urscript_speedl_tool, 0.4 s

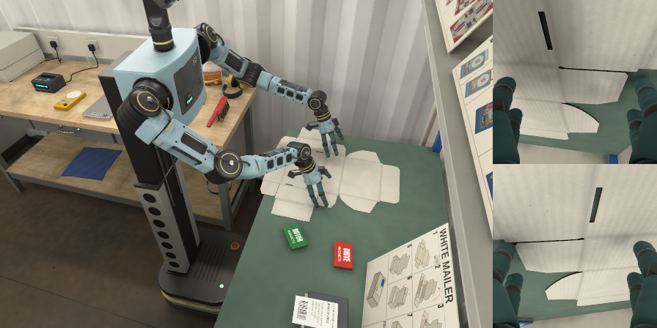R 234 957 887, 46 89 0, 25 -12 96, 112, tips 19 -66 131, 19 66 131, -19 66 131, -19 -66 131. L 327 953 1140, 37 89 -27, 37 13 92, 112, tips 19 66 131, 19 -66 131, -19 -66 131, -19 66 131. Base. Camera 1846, -4 67 74, 100 6 0

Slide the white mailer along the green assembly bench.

speedl(in_tool([0.056, -0.006, -0.027, 0.00, 0.21, 0.00]), a=5) # right
rq_move(0) # right
set_thumb([0.000, 0.000, 0.000]) # right
set_index([0.000, 0.000, 0.000]) # right
set_middle([0.000, 0.000, 0.000]) # right
set_ring([0.000, 0.000, 0.000]) # right
speedl(in_tool([0.074, -0.025, -0.030, 0.00, 0.21, -0.06]), a=5) # left
rq_move(0) # left
set_thumb([0.000, 0.000, 0.000]) # left
set_index([0.000, 0.000, 0.000]) # left
set_middle([0.000, 0.000, 0.000]) # left
set_ring([0.000, 0.000, 0.000]) # left
set_base([0.000, 0.000, 0.000])
